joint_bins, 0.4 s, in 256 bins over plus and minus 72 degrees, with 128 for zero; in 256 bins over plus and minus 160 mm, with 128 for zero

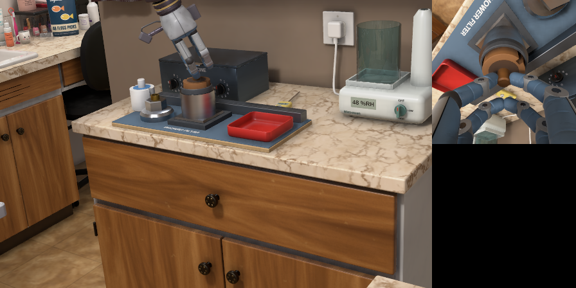R joints 25 23 100 -11 36 -65, 852 -289 137, 28 -25 -93, 67 75 0, 12, tips 19 -14 146, 18 14 146, -18 5 143, -18 -6 143. Torso joints 389. Camera -345 -1205 517, 75 56 -35, 57 -82 -8

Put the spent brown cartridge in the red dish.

128 127 128 128 129 128 0 128 128 128 128 128 128 128 128 128 128 128 128 128
